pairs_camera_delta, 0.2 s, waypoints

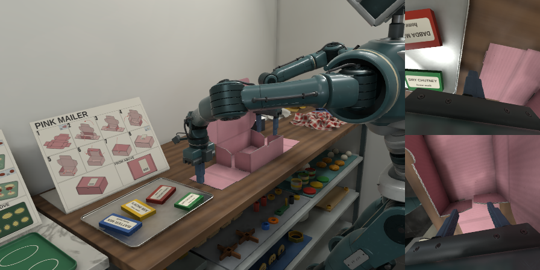R 269 -19 1502, 4 95 32, -76 -18 63, 66. L -7 150 1219, 4 95 32, 65 -27 71, 0. Base. Camera 1340, -4 -95 -32

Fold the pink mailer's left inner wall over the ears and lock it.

R: position x=+3 y=+11 z=+2 rotation rx=-0.1 ry=+0.2 rz=-0.3 grip=+1 | L: position x=+0 y=+22 z=+5 rotation rx=-0.7 ry=+0.1 rz=-0.1 grip=+1 | base forward=+0 left=-1 turn_left=-0.1
